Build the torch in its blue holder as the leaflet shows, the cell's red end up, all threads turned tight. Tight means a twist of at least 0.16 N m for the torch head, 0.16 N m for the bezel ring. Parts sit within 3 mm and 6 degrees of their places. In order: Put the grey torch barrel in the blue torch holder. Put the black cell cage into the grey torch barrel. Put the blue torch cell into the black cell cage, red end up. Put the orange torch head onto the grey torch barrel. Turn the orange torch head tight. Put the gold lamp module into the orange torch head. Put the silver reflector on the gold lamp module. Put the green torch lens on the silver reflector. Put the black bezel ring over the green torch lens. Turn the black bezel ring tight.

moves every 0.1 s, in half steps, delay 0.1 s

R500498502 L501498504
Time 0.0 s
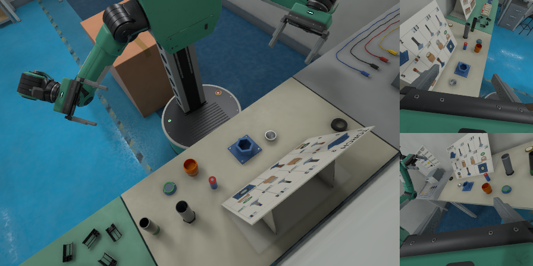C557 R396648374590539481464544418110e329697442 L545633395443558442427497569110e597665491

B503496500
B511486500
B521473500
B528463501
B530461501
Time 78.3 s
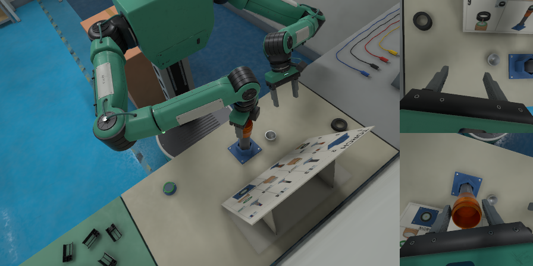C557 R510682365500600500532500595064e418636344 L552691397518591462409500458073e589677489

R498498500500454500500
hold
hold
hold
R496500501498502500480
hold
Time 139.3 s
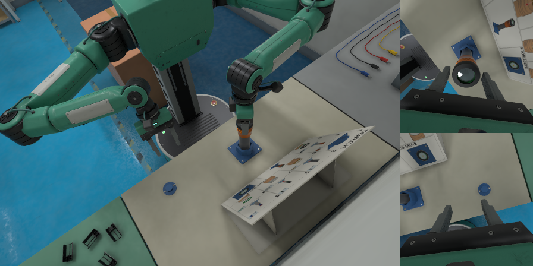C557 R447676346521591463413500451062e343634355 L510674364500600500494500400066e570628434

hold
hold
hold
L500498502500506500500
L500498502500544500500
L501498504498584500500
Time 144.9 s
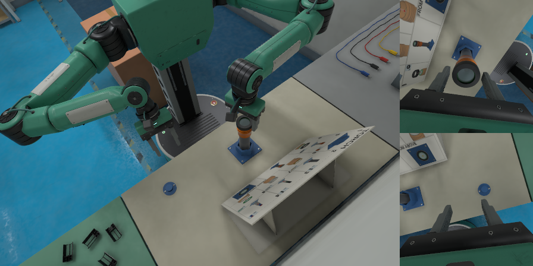C557 R447676347521591463413500451062e343634355 L510674364500600500411500546066e570630434

L500498502500390500500
L501498504500392500500
L501498504500390500500
L501498504500390500500
L500498502500390500500
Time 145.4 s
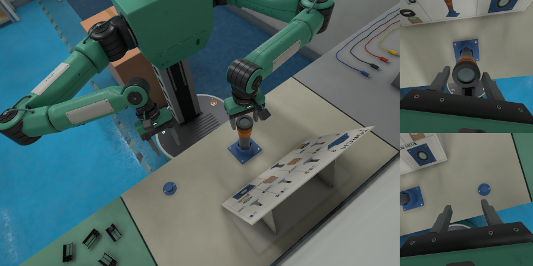C557 R447676347521591463413500451062e343634355 L510674364500600500413500451066e570629434

L500498502500390500500
L500498502500390498500
L501498504500390498500
L501498504498414500500
L501498504498456500500
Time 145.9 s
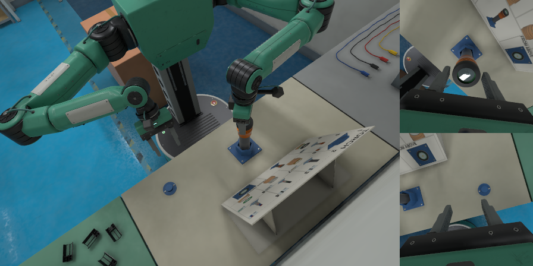C557 R447676346521591463413500451062e343634355 L510674364500600500482500402066e570629434

hold
hold
hold
L500498502500500500480
hold
hold
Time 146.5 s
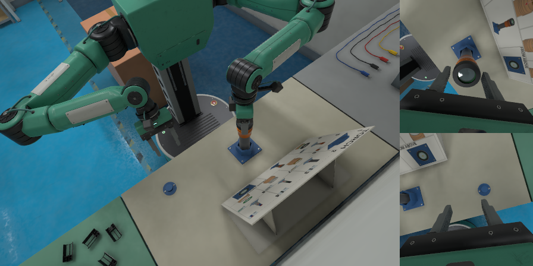C557 R447676346521591463413500451062e343634355 L510674364500600500493500400055e570628434

hold
L501498504500526500500
L501498504500568500500
L501498504500600500500
L500498502500612500500
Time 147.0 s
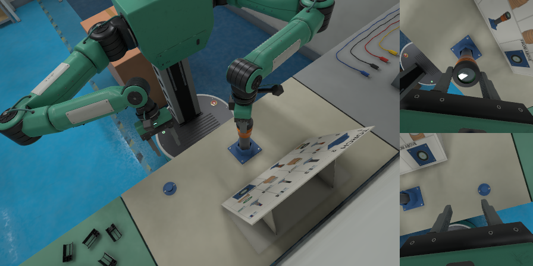C557 R447676346521591463413500451062e343634355 L510674364500600500463500407054e570629434

L500498502500616500500
L500498502500614500500
L501498504500614500500
L501498504500614500500
L501498504500614502500
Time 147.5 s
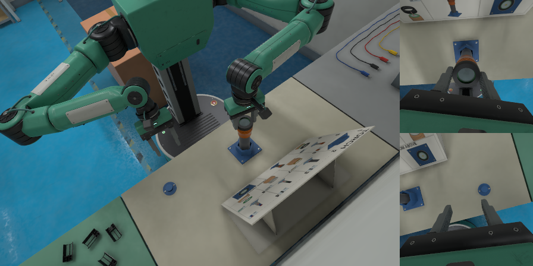C557 R447676346521591463413500451062e343634355 L510674364500600500401500484054e570630434

L500498502500614502500
L500498502500614500500
L499498504500614500500
L501498504500614500500
L501498504500614502500
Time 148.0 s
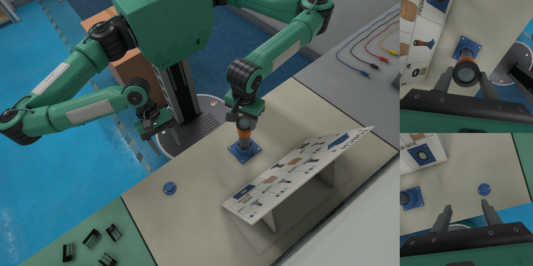C557 R447676346521591463413500451062e343634355 L510674364500600499435501576054e570630434

L500498502502616502500
L500498502502616500500
L499498504500614500500
L501498504500614500500
L501498504502614500500
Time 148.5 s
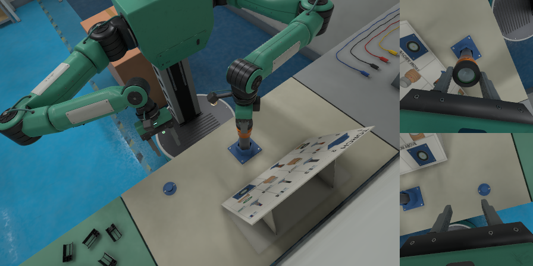C557 R447676346521591463413500451062e343634355 L510674364500600499532501595054e570631434

L500498502502614500500
L501498504502614500500
L501498504500614500500
L501498504500606500500
L501498504500592500500
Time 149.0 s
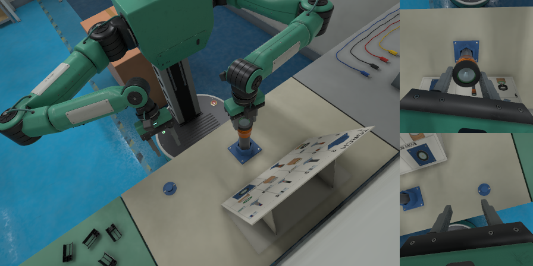C557 R447676346521591463413500451062e343634355 L510674364500600499597501522054e570632434

L501498504502574500500
L500498502500558500500
L500498502500540500500
hold
L501498504500508500500
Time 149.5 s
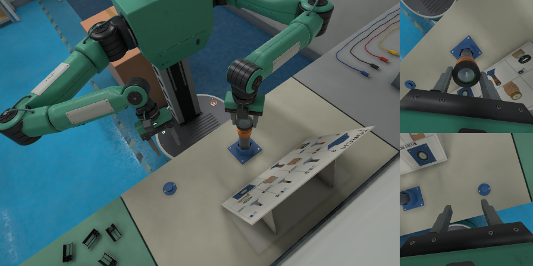C557 R447676346521591463413500451062e343634355 L510674364500600500596500472055e570632434

hold
hold
L500498502500502500520
hold
hold
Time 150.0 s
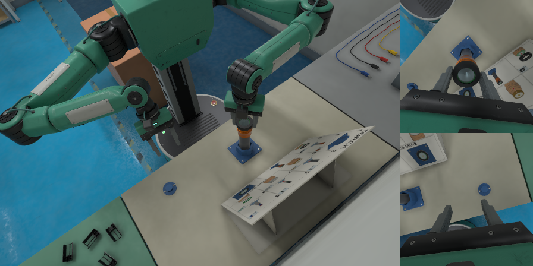C557 R447676347521591463413500451062e343634355 L510674364500600500596500470074e570632434

hold
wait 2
L501488504
L501476504498498500500
L506458507495492503500
L511448512493488504500
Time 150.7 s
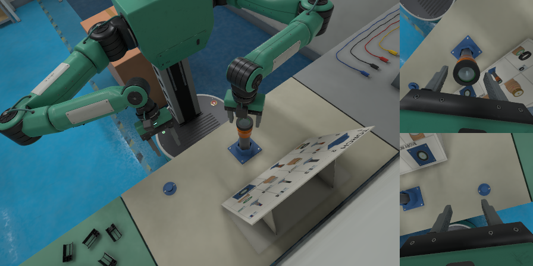C557 R447676346521591463413500451062e343634355 L510671364499600499596500471075e571630435

L523448522489482506500
L531456530485476507500
L540464537483470508500
L544470538483470508500
L547476541483470506500
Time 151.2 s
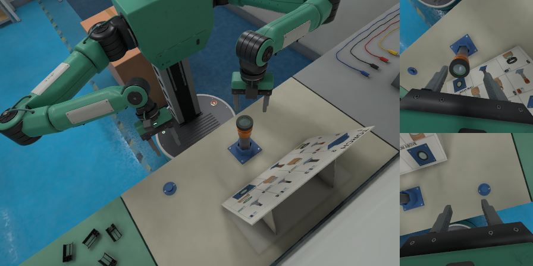C557 R447676347521591463413500451062e343634355 L517660370495599487600503491075e581627447

L549480541480470504500
L550484543480470504500
L550488543482470504500
L547494539484472501500
L542500534486476501500
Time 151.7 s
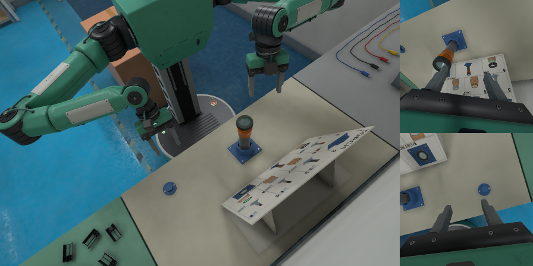C557 R447676347521591463413500451062e343634355 L529656380498596471599507515075e590628462

L528502525490482500500
L515502515494490501500
L508500509498496500500
L505500505498498500500
hold
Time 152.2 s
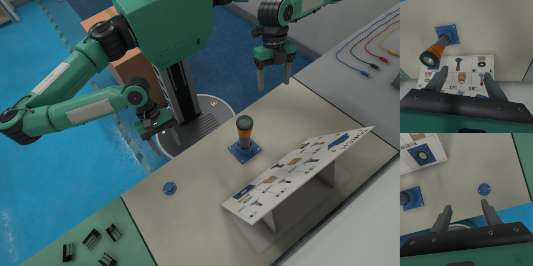C557 R447676347521591463413500451062e343634355 L536656385502593463596509528075e595630472

hold
hold
hold
hold
L498498502
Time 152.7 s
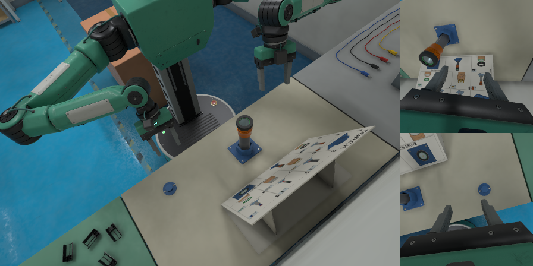C557 R447676347521591463413500451062e343634355 L536656385502593462596510528075e595630472

hold
hold
L498498502
hold
hold
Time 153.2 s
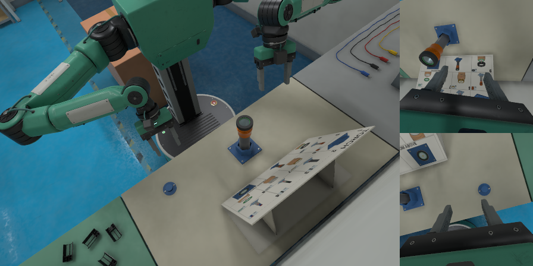C557 R447676347521591463413500451062e343634355 L535656385502593462596510528075e595630472

done
